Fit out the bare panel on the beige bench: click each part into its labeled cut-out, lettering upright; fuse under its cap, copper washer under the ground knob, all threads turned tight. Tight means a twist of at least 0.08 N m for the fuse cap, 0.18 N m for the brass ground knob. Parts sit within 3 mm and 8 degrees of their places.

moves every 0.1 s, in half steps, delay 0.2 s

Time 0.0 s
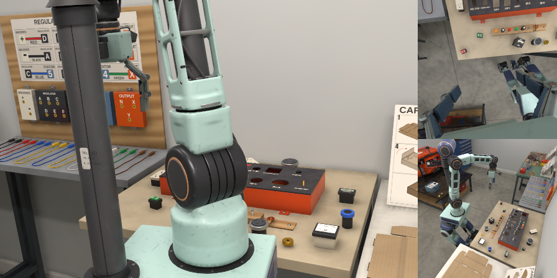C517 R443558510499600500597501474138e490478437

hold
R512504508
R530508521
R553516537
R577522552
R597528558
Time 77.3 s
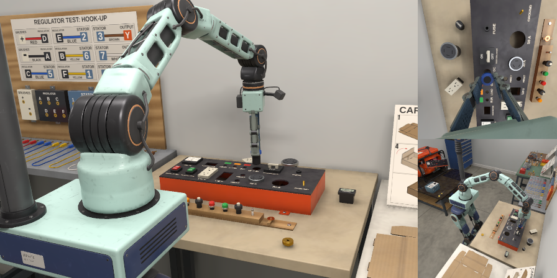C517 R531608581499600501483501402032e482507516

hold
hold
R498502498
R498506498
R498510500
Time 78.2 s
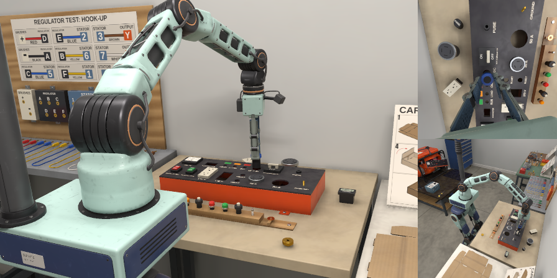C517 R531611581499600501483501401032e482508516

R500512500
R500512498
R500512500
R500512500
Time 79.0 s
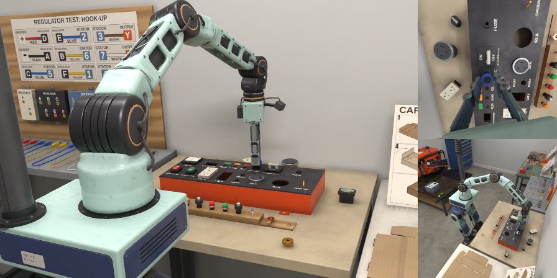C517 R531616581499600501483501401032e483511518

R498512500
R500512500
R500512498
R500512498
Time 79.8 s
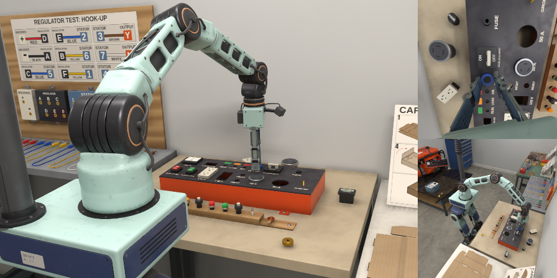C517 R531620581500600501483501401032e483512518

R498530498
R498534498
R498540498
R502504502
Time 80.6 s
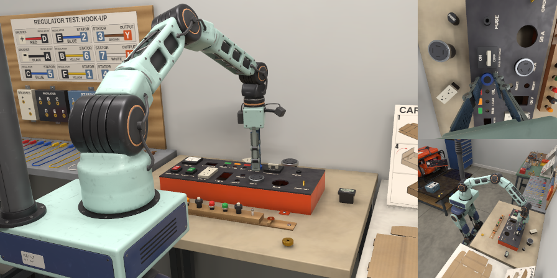C517 R531620581499600501483501401032e483513518

hold
R498498498
R498494498
hold
hold
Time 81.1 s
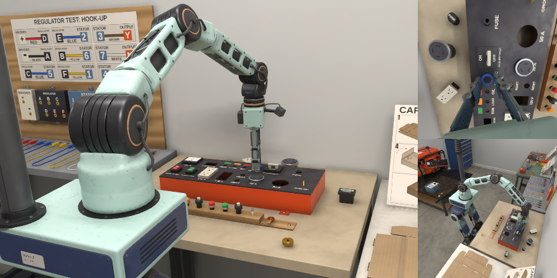C517 R531620581499600501483501401032e483513518

R500498498
hold
hold
hold
R500500500
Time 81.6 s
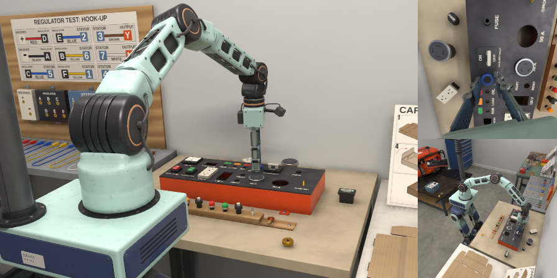C517 R531620581499600501483501401032e483513518

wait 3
R500500500500500500510
R500498498500500500509
R498496498
hold
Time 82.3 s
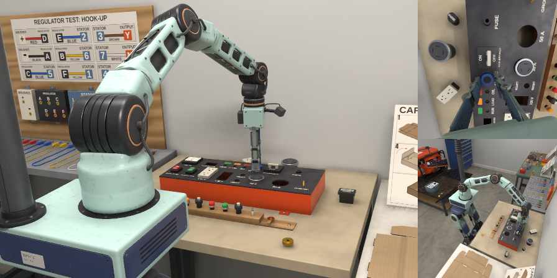C517 R531620581499600501483501401039e483513518

hold
hold
hold
R500496500
R500488500
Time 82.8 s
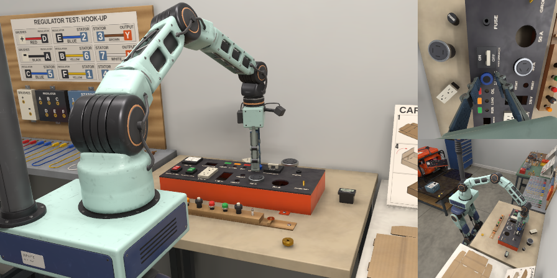C517 R531620581499600501483501401041e483512518

R500472496
R496462484500496500497
R485470452500486500500
R476484417500478500500
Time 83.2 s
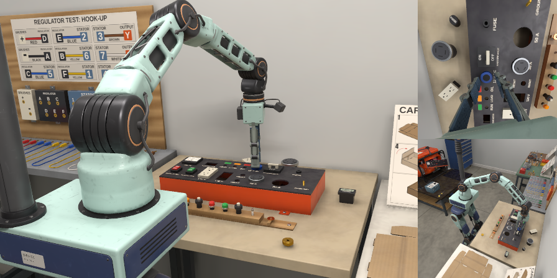C517 R531617581499600501483501401041e483510517

R470498397498472500500
R468506393498470500500
R466512391498470500500
R466512391498470500500
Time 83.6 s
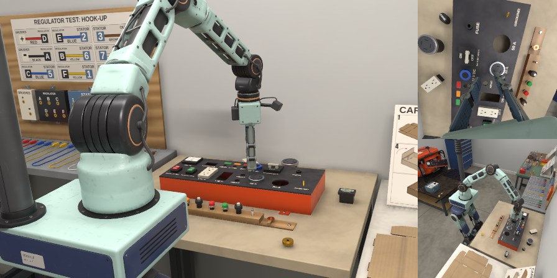C517 R525613562500600501501501400038e479495509

R466512393498472502500
R470510397498472502500
R474510415498476500500
R481510436498484500500
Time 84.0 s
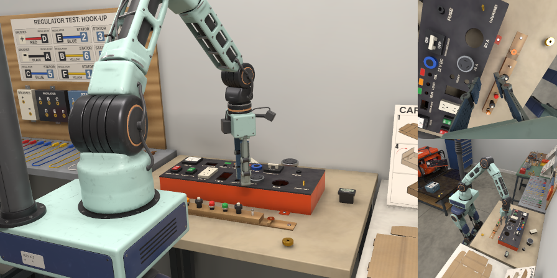C517 R517616539500600502523502403038e477482497

R489512462498490502500
R494512480498494502500
R496512494
R498508500498500500500
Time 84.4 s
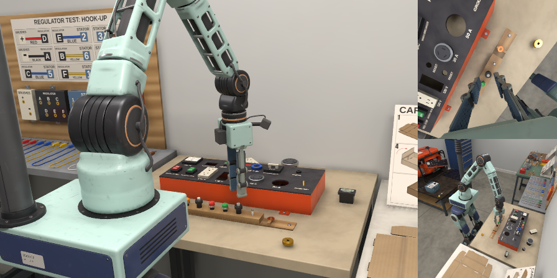C517 R514618527500600501534501406038e478477490

hold
hold
R500504500
R500520500
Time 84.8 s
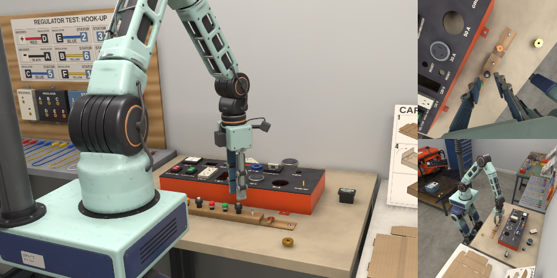C517 R513619527500600501534501406038e478478491

R502536502
R502538502
R500530500
R500520500
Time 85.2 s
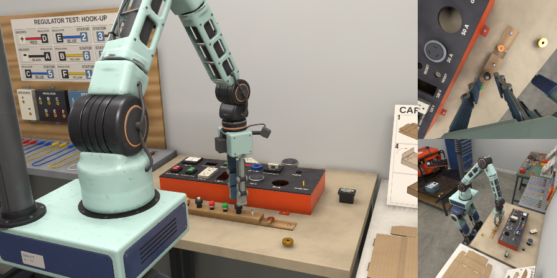C517 R513623527500600500534500406038e480480494

R500512500500500500471
hold
hold
hold
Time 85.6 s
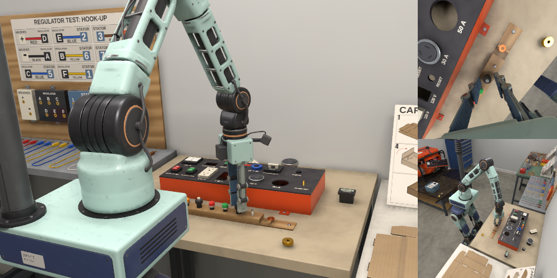C517 R513628527500600500534500406034e482483496

R500500500
hold
hold
hold
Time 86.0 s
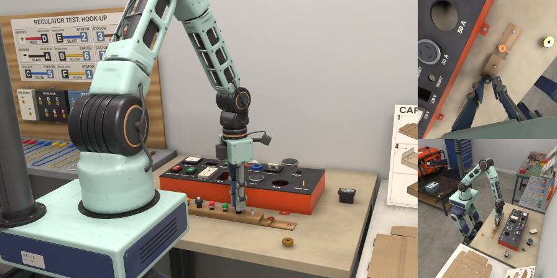C517 R513628527500600500534500406021e482483496

R500496500
R500476500
R500452504
R499432528
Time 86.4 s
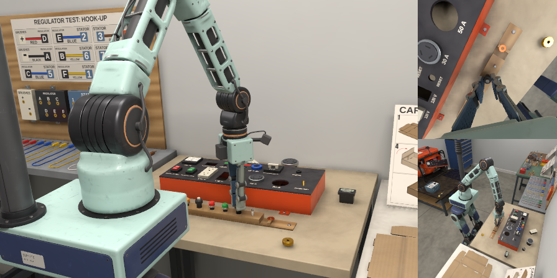C517 R513627527500600500534500406020e482483496

R501426558
R502440590
R502466604
R502484602
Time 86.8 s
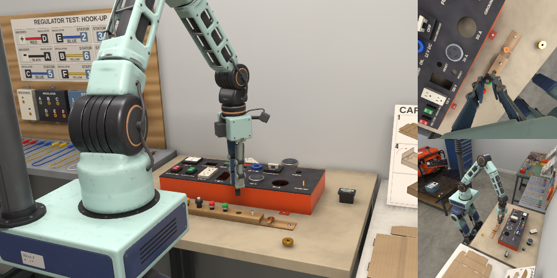C517 R514613536500600500534501406020e476478492

R500492584
R499498554
R499506530
R500508514
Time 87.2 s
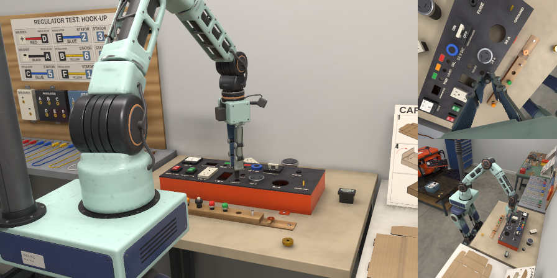C517 R514609554499600499534500406020e475484500

R502508504
R502504500
R500502498
hold
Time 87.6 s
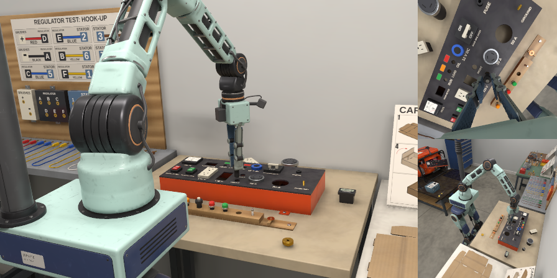C517 R514611558500600500534500406020e475486503

hold
hold
R500504500
R500510502
R500512502
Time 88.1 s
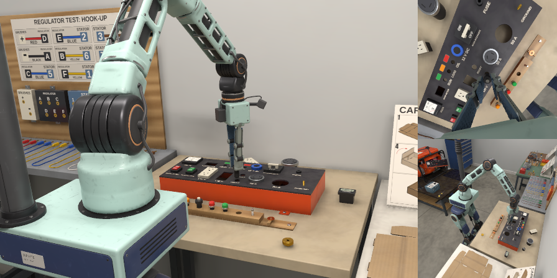C517 R514611558500600500534500406020e475486503

R500512500
R500512500
R500512500
R500512500
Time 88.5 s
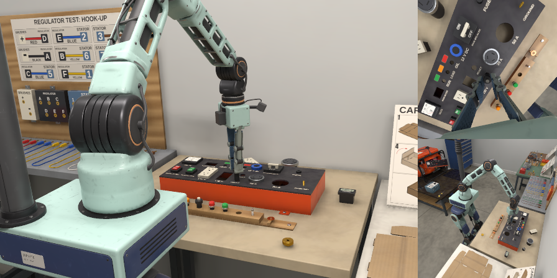C517 R514614558500600500534500406020e475488504

R500512500
R500510500
R500510500
R500512500
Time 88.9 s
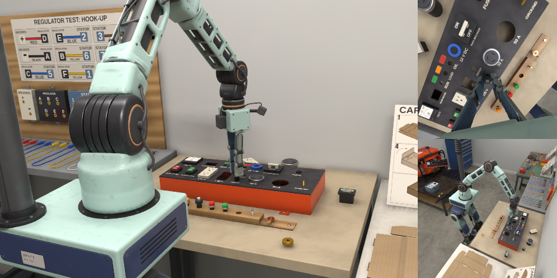C517 R514616558500600500534500406020e476489505

R500512500
R498512500
R498510500
R500510500
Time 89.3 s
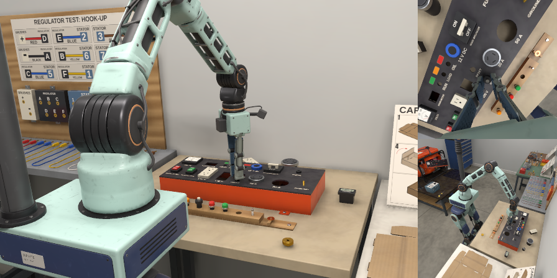C517 R514619558500600500534500406020e477490506

R500512500
R500512500
R498516500
R498520500
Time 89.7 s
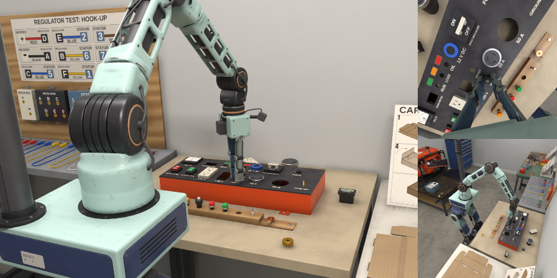C517 R514620558500600500534500406020e477491506

R498524500
R498528498
R498532498
R502504502
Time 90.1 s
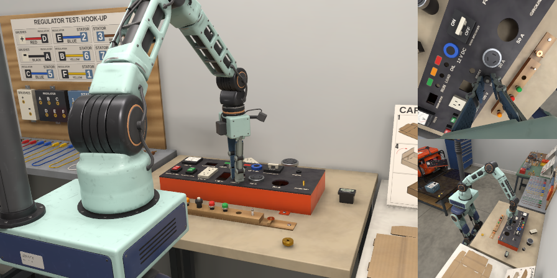C517 R514620558500600501534501406020e477492507

R500504502
hold
hold
hold
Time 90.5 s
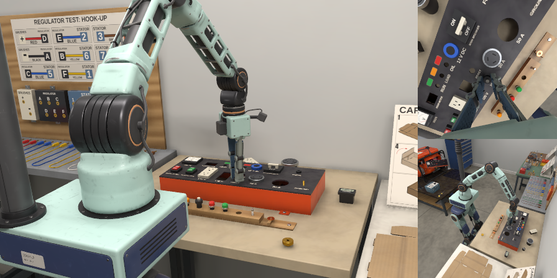C517 R514620558500600500534500406020e477491507

hold
R498500500
R498496498
hold
hold
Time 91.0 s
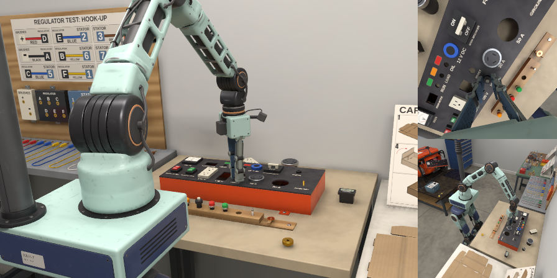C517 R514620558500600500534500406020e477491507

R500500500
hold
hold
hold
R498498500500500500510
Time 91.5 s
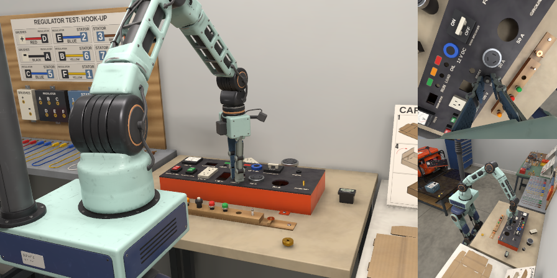C517 R514620558500600500534500406020e477491506

R498498498500500500509
hold
hold
hold
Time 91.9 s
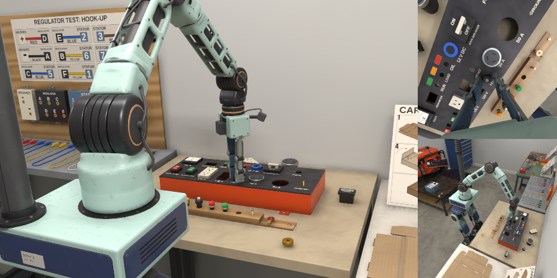C517 R514620558500600500534500406029e477491506

R500502502
R500500500
R500496500
R500484498
R498468498
R492466482500500500504
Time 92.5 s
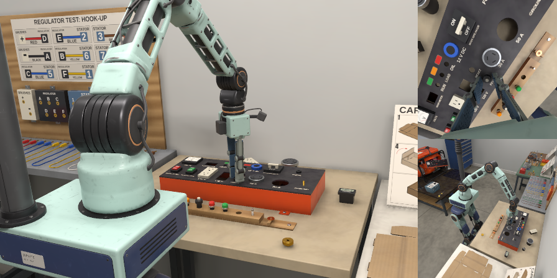C517 R514620558500600500534500406029e477491506

R481482446
R472500417
R468514407
R470520415
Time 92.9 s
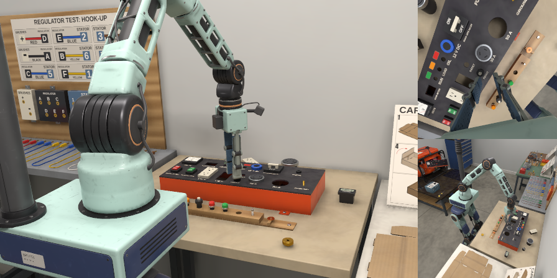C517 R511615550500600501534501406033e475485501

R476520429
R481518450
R491516474
R496514490
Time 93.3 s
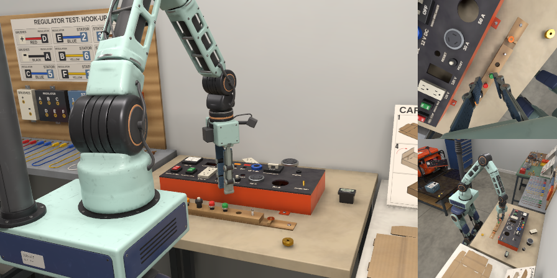C517 R506618535500600501534501406033e473478494

R500512498
R500508498
hold
hold
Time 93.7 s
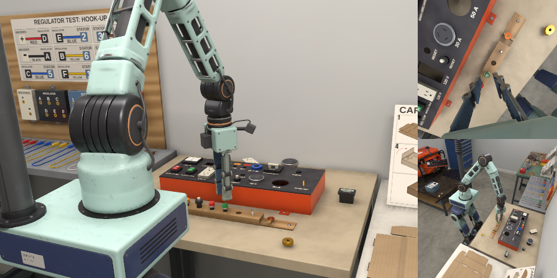C517 R504621531500600500534500406033e474478494

hold
R502516502
R502532502
R502532502
R500524500
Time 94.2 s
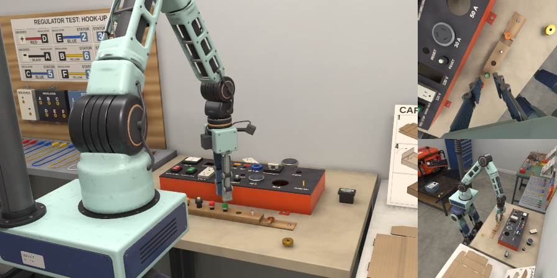C517 R504623531500600500534500406033e474479495

R498514500
R500510500500500500474
hold
hold
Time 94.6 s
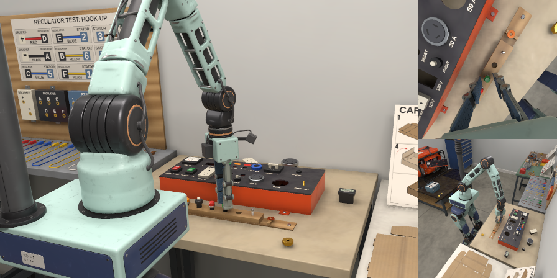C517 R504628531500600500534500406033e476483498

hold
hold
hold
hold
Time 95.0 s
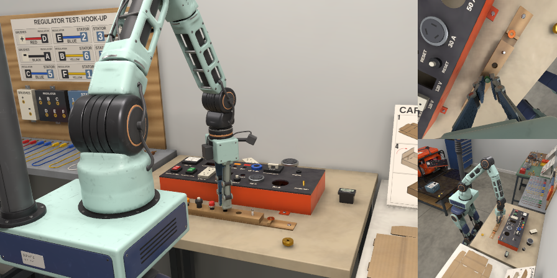C517 R504629531500600500534500406016e477483498

hold
R500496500
R500474500
R500448504
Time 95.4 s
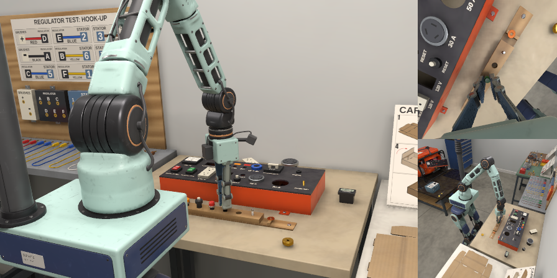C517 R504629531500600500534500406015e477483498

R499430532
R501428566
R502446598
R501470618
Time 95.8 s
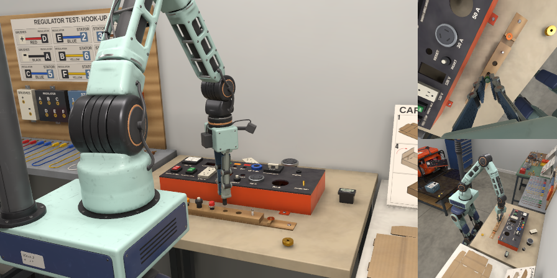C517 R504619534500600501534501406015e473478494

R503486626
R501488628
R501488626
R501488622
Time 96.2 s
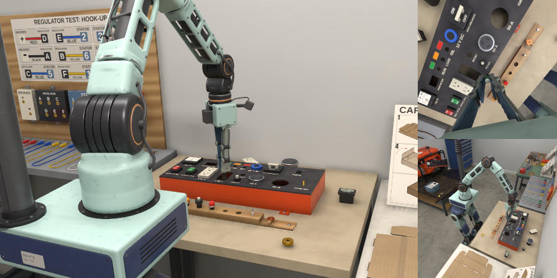C517 R505611554499600499534500406015e470484502

R502494610
R500502592
R501512558
R501518530
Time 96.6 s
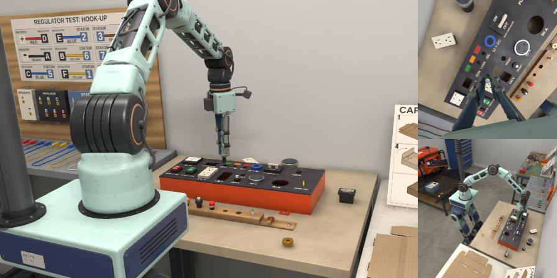C517 R506608584499600499534499406015e472500514

R502516512
R500510504
R500506500
hold
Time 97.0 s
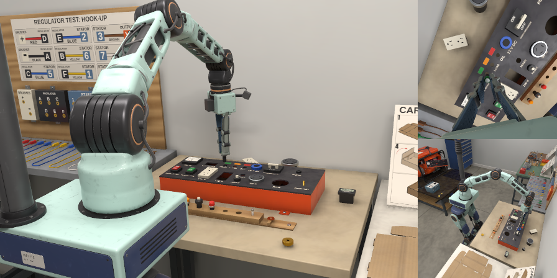C517 R506611592499600500534500406015e474508519

hold
hold
R500502500
R500506500
R500510500
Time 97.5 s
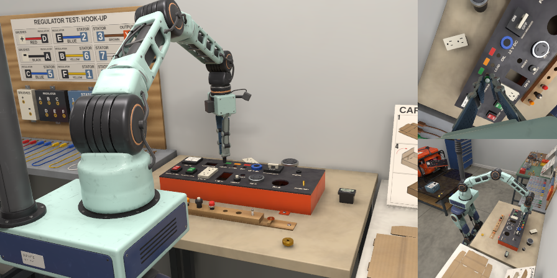C517 R506612592499600500534500406015e474508519

R502512500
R502512500
R500512500
R498510500
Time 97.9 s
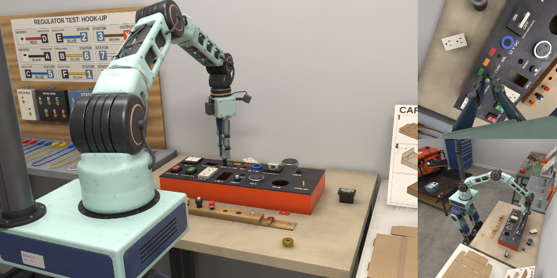C517 R506613592499600500534500406015e474509519

R498512498
R500512498
R500512498
R500510498
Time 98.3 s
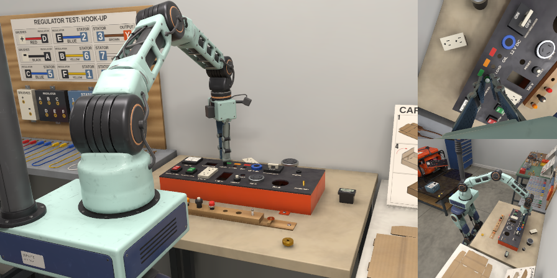C517 R506616592500600501534501406015e474510520

R498512498
R498512498
R498512500
R500512498
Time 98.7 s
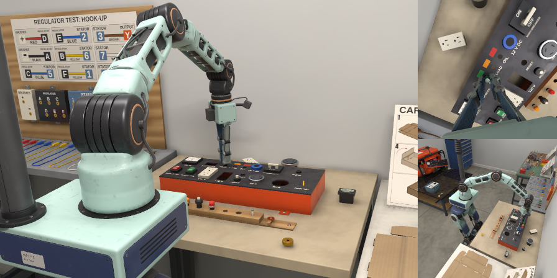C517 R506618592500600501534501406015e474511520

R500514498
R500520498
R500524498
R500528498
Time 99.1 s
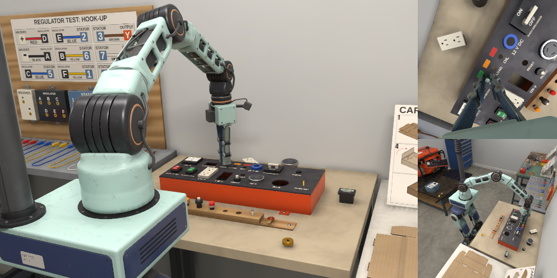C517 R506619592499600501534501406015e474512520

R498532498
R498536498
R502504504500500500500
hold
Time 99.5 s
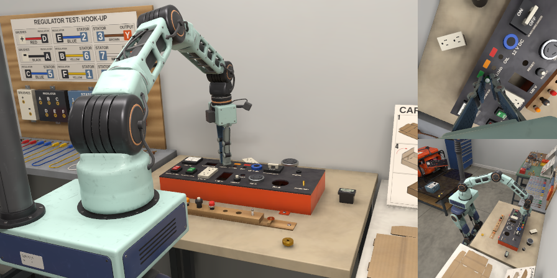C517 R506619593500600501534501406015e475512521

hold
hold
hold
hold
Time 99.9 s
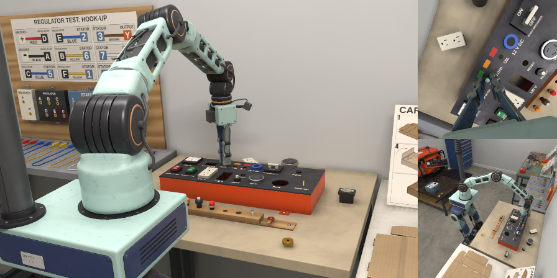C517 R507619593499600501534501406015e475512520

hold
R502498504
R502494504
hold
hold
R500500500500500500500
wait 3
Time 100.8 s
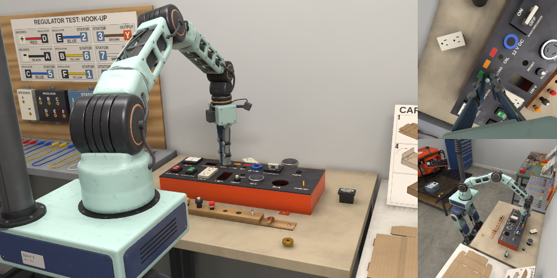C517 R507619593499600501534501406015e474512520

R500498500500500500510
R500496502500500500509
R502496504
R502498502
hold
R500502500
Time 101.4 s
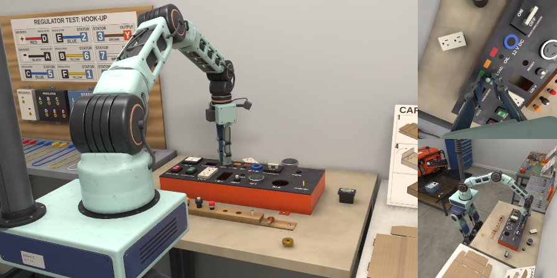C517 R507619593499600501534501406024e475512520

R500500500
R500496500
R498484496
R492472488500502500500
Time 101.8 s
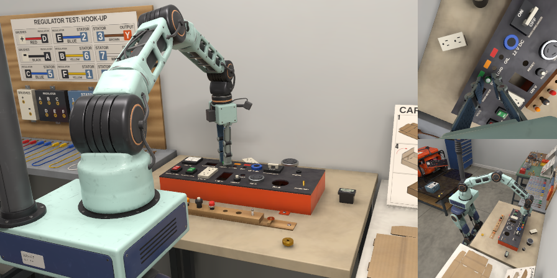C517 R507619593499600501534501406024e475512520

R483466472500504500509
R467472445500508500500
R454486419500512500500
R446498407500514500500
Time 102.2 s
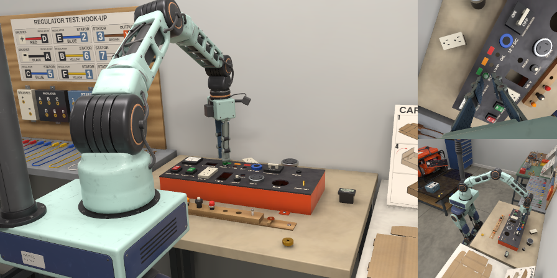C517 R505614590499600501533501406025e473506518

R444508405498516500500
R444512403498516500500
R444512403498516500500
R444512405498514500500
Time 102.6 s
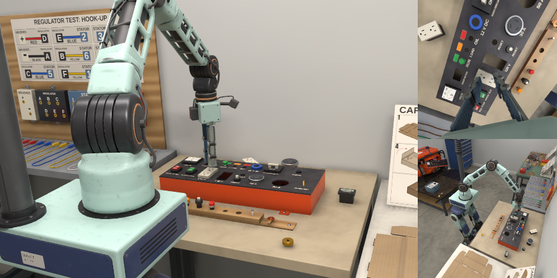C517 R494613571500600502523502403033e464490508

R448516413498512502500
R458520429498510502500
R473520451498508500500
R485522476
